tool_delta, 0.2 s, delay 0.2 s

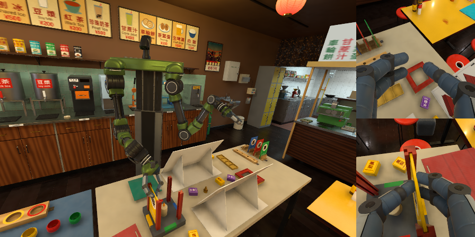R -72 545 535, 27 63 -73, -91 -9 -40, 0, tips 0 -7 144, 12 7 146, -12 8 145. L 443 312 956, 82 56 -8, -10 -1 -100, 20, tips 0 19 145, 12 -18 147, -12 -18 146. Base. Camera 722, 2 31 95, 100 -7 0

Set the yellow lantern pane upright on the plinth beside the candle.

R498499501500499500502t500497500i500503500m500503500 L500500500500500500500t500500500i500500500m500500501 B500500500
